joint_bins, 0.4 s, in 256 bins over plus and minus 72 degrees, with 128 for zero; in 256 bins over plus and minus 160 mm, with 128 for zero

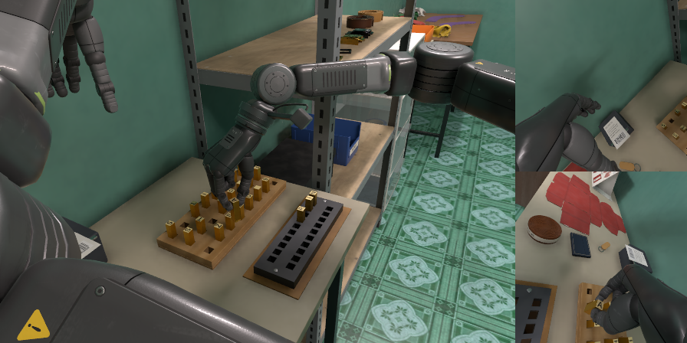R joints 102 27 -91 82 108 -57 -28, 559 -15 890, 1 0 -100, 22 98 0, 1, tips 15 34 124, 16 57 125, 7 44 65, -10 41 58, -21 40 52. L joints 116 27 -67 72 69 -97 40, 620 161 1133, 0 0 -100, -100 0 0, 96, tips 15 12 123, 21 -106 124, 4 -106 125, -13 -107 122, -28 -104 102. Torso joints 192. Base. Camera 139 345 1283, 60 -61 -51, -73 -68 -5

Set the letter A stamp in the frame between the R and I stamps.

142 155 112 170 79 135 222 0 129 128 128 128 128 128 128 129 127 128 129 127 128 129 127 128 128 128 128 128 128 128 255 128 128 128 128 128 128 128 128 128 128 128 128 128 128 128 128 128 128 128
